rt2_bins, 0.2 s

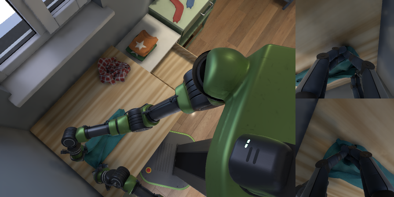R 567 74 800, 2 1 -100, 27 -96 0, 0, tips 0 -2 144, 12 0 145, -12 5 148. L 453 139 792, 37 -15 -92, 81 53 24, 0, tips 0 5 146, 12 -5 148, -12 -6 147. Base. Camera 235 5 1918, 3 -28 -96, -98 -20 3

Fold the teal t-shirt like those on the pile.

0 124 131 122 128 130 122 255 128 128 128 128 128 128 128 128 128 128 128 128 126 125 132 255 128 128 128 128 128 128 128 128 128 128 128 128
